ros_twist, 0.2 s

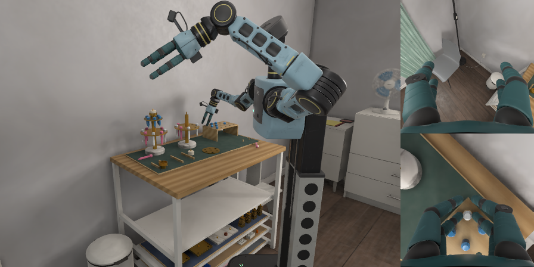R 334 -759 119, 37 -2 -93, -7 -100 0, 13, tips 18 -14 131, 19 15 131, -19 17 132, -19 -16 132. L 484 428 566, 84 0 -54, 0 -100 0, 112, tips 19 66 131, 19 -66 131, -19 -66 131, -19 66 131. Base. Camera 357 1202 606, 1 -96 -28, -100 -1 0

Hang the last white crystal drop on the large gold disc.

right_twist: {linear: {x: 0.000, y: -0.003, z: 0.112}, angular: {x: 0.00, y: 0.00, z: 0.00}}
right_gripper: {position: 0.013}
right_thumb: {thumb_x: 0.000, thumb_y: 0.000, thumb_z: 0.000}
right_index: {index_x: 0.000, index_y: 0.000, index_z: 0.000}
right_middle: {middle_x: 0.000, middle_y: 0.000, middle_z: -0.005}
right_ring: {ring_x: 0.000, ring_y: 0.003, ring_z: -0.005}
left_twist: {linear: {x: 0.001, y: -0.002, z: 0.000}, angular: {x: 0.00, y: 0.00, z: 0.00}}
left_gripper: {position: 0.112}
left_thumb: {thumb_x: 0.000, thumb_y: 0.000, thumb_z: 0.000}
left_index: {index_x: 0.000, index_y: 0.000, index_z: 0.000}
left_middle: {middle_x: 0.000, middle_y: 0.000, middle_z: 0.000}
left_ring: {ring_x: 0.000, ring_y: 0.000, ring_z: 0.000}
cmd_vel: {linear: {x: 0.000, y: 0.000}, angular: {z: 0.00}}
